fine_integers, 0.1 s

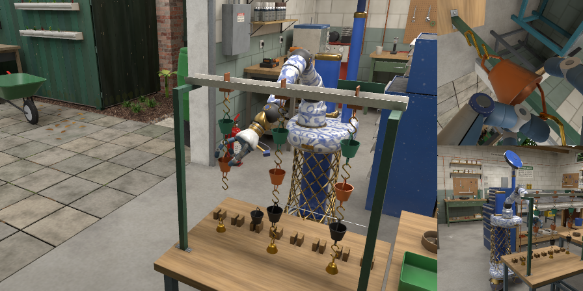R 793 -99 363, 69 -36 -63, 57 -26 78, 68, tips 0 28 102, 42 24 147, -43 24 147. Base. Camera 1873 475 910, -81 -46 -37, -49 87 0
79273,-9873,36261,19562,12300,5584,6808,0,2847,10241,4227,2412,14659,-4253,2429,14718,0,0,0

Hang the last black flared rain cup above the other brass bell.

77316,-8846,36176,19562,12301,5584,6782,0,2838,10219,4315,2437,14688,-4210,2419,14716,13,5,0
